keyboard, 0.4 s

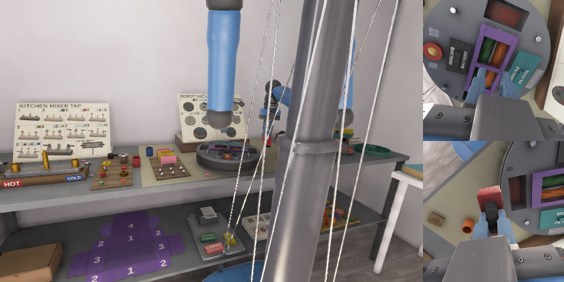R 290 254 1069, -2 100 2, -99 -2 10, 17. L 72 250 1095, 1 100 6, -5 -6 100, 28. Base. Camera 422, 1 28 96, 100 -4 0

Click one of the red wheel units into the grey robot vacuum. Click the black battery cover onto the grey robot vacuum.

R> a55 f15 w8 k1 x10 L> a21 r39 w78 i5 q7 l1
